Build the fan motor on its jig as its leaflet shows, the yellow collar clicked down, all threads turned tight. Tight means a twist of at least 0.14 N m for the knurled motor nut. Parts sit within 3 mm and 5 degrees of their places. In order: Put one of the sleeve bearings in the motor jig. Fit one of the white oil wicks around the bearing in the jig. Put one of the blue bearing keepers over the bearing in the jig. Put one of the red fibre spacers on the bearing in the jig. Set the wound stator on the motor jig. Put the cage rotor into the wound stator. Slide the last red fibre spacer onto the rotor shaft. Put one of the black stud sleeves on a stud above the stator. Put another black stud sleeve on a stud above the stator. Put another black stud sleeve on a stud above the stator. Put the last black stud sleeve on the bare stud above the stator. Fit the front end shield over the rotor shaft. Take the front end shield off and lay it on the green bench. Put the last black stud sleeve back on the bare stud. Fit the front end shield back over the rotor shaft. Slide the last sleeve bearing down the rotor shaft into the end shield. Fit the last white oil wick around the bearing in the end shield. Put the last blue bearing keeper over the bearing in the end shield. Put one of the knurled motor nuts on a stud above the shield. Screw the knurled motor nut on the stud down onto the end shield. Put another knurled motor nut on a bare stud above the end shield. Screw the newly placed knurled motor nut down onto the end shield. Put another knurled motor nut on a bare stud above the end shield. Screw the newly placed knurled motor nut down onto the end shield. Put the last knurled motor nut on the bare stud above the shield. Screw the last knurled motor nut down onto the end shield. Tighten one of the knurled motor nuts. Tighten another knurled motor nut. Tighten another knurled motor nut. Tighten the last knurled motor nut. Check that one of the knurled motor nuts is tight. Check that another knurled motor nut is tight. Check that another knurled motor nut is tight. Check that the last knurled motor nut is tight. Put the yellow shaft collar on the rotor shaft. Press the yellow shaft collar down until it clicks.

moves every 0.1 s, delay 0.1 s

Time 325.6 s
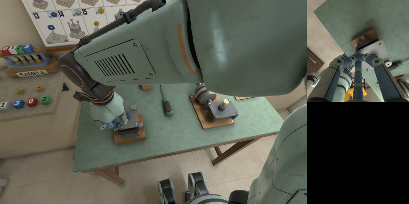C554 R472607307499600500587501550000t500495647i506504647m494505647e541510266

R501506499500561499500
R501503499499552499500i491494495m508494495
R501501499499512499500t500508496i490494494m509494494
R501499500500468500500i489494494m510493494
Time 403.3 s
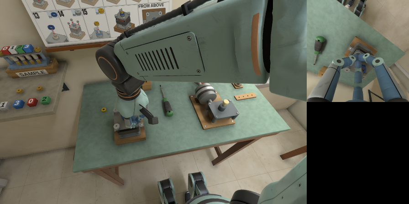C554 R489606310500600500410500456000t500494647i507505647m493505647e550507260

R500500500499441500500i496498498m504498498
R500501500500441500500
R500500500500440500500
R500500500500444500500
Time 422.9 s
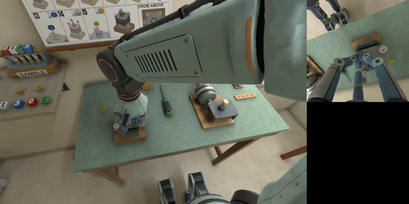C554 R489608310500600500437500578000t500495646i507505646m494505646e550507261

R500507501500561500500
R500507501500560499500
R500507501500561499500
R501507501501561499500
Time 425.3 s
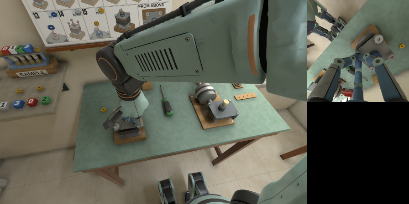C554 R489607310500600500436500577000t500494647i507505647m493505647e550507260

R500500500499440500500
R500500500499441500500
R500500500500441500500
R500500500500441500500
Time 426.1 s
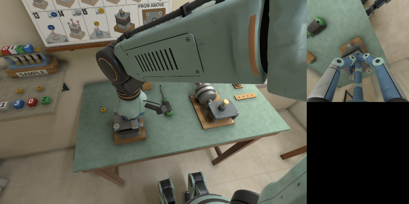C554 R489607310500600500437500422000t500494647i507505647m493505647e550507260

R500500500499441500500
R500500500500445500500
R500500500500465500500
R500500500500487500500
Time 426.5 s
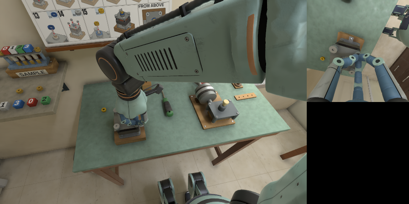C554 R489607310500600500514500401000t500494647i507505647m493505647e550507260

hold
hold
R500502500500476500500
R500504500500459500500
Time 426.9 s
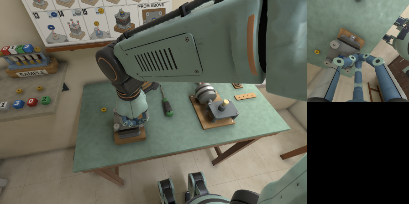C554 R489607310500600500523500403000t500494647i507505647m493505647e550507261

R500506500500491500500
R500507500500534500500t500505497i494496496m506496496
R500507500500555500500t500508496i490494494m510493494
R500507500500560500500t500509495i488493493m511492493
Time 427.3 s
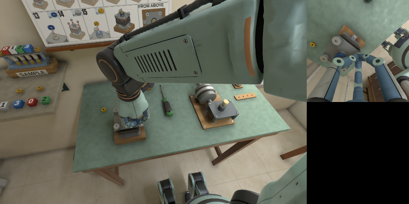C554 R489608310500600500518501402000t500495646i507505646m494506646e549507261

R500507499500561500500
R500507499500561500500t500509496i488492494
R500507500499561500500t500510496
R500507500499560500500
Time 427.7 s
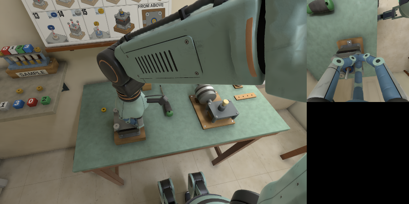C554 R489608310499600501435500424000t500495646i507505646m494505646e550507261

R500507500500560500500i488492493
R499507500500560499500
R499507500500561500500
R499507500500562500500
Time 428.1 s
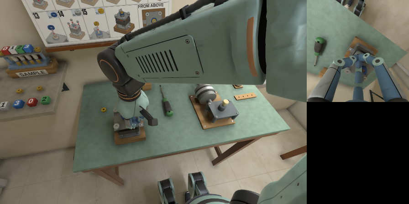C554 R489608310500600500400500501000t500496646i507504646m494506646e549507261

R499507499500560500500
R499508499499560500500
R499508499500561500500
R499508499500561500500
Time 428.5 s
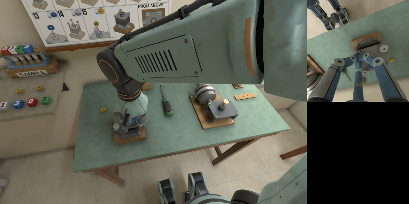C554 R489608310500600500437500578000t500496646i507504646m494506646e549507261

R498508499500560500500
R498508500500561500500
R498509500500561500500
R498509501500560500500
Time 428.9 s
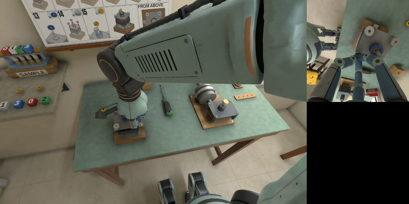C554 R489608310500600500520500598000t500496646i507504646m494506646e549507261

R499509501500561500500t500508496i489493494m509492494
R499509501500561499500t500509495i488493493m511491493
R499509501500561499500
R499509501501561499500
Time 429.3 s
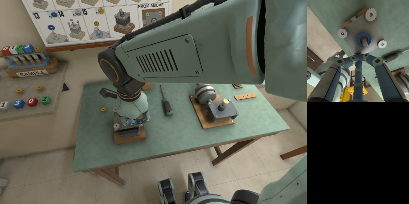C554 R489608310500600500588501547000t500496646i507504646m494506646e549507261

R500509501501560499500
R500509501500557500500t500510495
R500509502500537500500t500509496m510491494
hold
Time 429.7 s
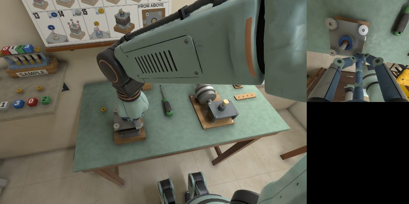C554 R489608310499600500595501468000t500496646i507504646m495507646e550507261

hold
hold
R501502501
R501494501
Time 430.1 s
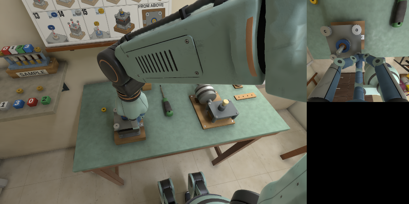C554 R489608310499600500593501463000t500496646i507505646m495507646e550507261

R500482501t500509495i488492493m510491493
R500472500
R500474500500501500500
R500481500
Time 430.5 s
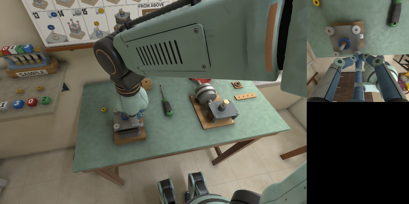C554 R489599310499600501593501463000t500495647i507504647m495506647e553506258

R499490500
hold
hold
Rt500504498i495497498m503496498
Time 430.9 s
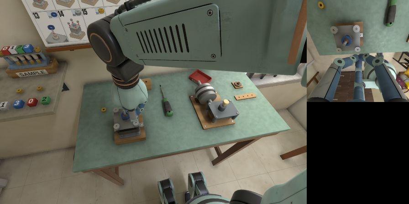C554 R489596310500600500593500462000t500495647i507505647m494506647e553506258

Rt500503498i496498498
Rt500492502i505503502m493502502
Rt500467508i521513507m472515507
Rt500447506i545526505m455525506
Rt500439499i556532498m443533498
Rt500459495i544525494
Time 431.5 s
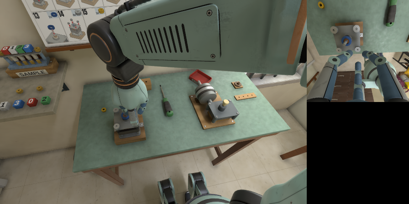C554 R489596310500600500593500462070t500455655i535521654m463522654e553506258

Rt500476494i527515493m474514493
Rt500487495
Ri505502498m496501498
Rm499500499
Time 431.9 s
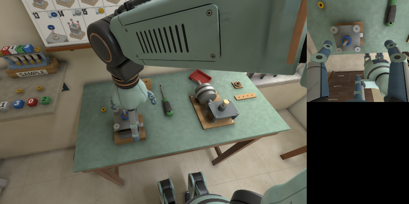C554 R489596310500600500593500462142t500420648i570541648m429541648e553506258

hold
Rt500505500i495497499m505497499
R500502500500499500500t500513500i490494499m510494499
R500504500500497500500i491495499m510495499
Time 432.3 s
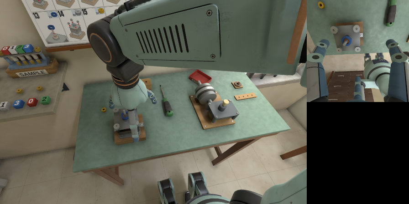C554 R489596310500600500593500462141t500421647i568539647m432539647e553506258

R500504500500494500500t500510500i491495500m510495500
R500504500500492500500t500506500i489494500m511494500
R501504500500490500500t500505500i489494500m511493500
R501504500500490500500t500505500i490494500m510494500
